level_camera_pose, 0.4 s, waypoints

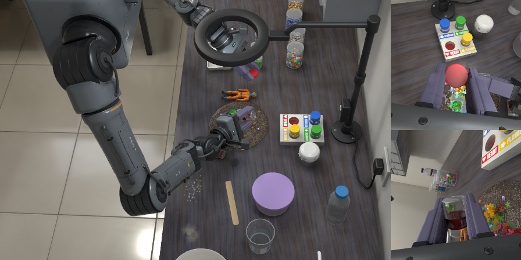R 60 1406 1053, 66 22 72, 21 87 -46, 28. L 70 1297 1132, 61 71 -35, -50 0 -87, 31. Base. Camera 1498, -6 81 58, 100 8 0
R515852513566522572521587454028 L517824533561571465450500413031 B500500500

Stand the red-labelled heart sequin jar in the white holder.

R517848521566523572462592505000 L517825533563569464450500413000
